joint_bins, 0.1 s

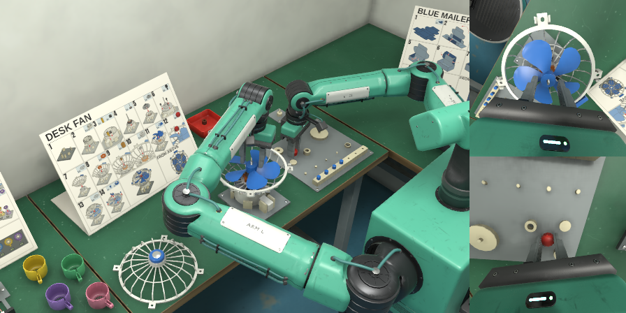R joints 91 37 -94 94 -90 86 -137, 625 -182 20, -1 0 -100, -24 97 0, 24. L joints 97 23 -85 94 97 -97 10, 585 47 140, 0 0 -100, 88 47 0, 42. Torso joints 495. Base. Camera -219 899 1168, 54 -53 -65, -69 -72 1

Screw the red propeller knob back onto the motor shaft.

128 128 128 128 128 128 128 0 130 130 130 128 131 125 127 97 128 128 128 128
